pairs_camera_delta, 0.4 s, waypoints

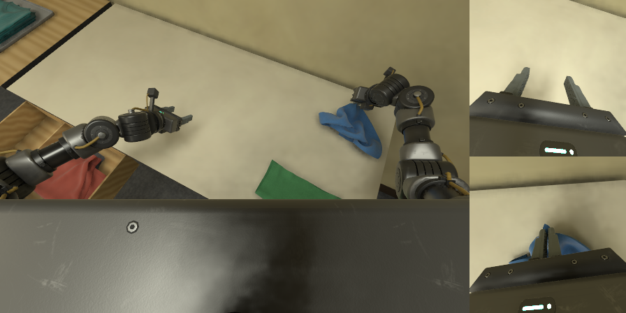R 504 -225 821, 15 -11 98, 96 26 -11, 5. L -199 -157 736, 37 -36 86, 88 44 -19, 70. Base. Head 0 66. Camera 896, 0 -41 -91

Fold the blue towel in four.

R: position x=-22 y=-14 z=-57 rotation rx=+4.6 ry=+0.0 rz=-2.5 grip=+2 | L: position x=+0 y=+0 z=+0 | base forward=+0 left=+0 turn_left=+0.0 | head pan=+0.1 tilt=-0.1
